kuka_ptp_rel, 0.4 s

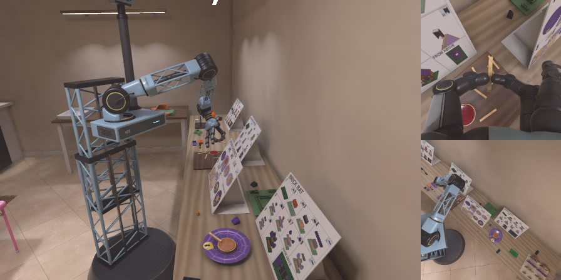R joints -45 70 48 101 87 -81 61, 336 601 177, 59 -16 -79, -18 -98 6, 2, tips 0 -15 158, 30 110 168, 0 10 160, -30 109 169. Torso joints 719. Base. Camera 1153 -839 792, -50 80 -34, 85 53 -2

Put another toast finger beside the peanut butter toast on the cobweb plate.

PTP_REL {A1 8.62, A2 -8.40, A3 2.63, A4 13.06, A5 -1.20, A6 2.25, A7 1.98}
GRIP(0.0)
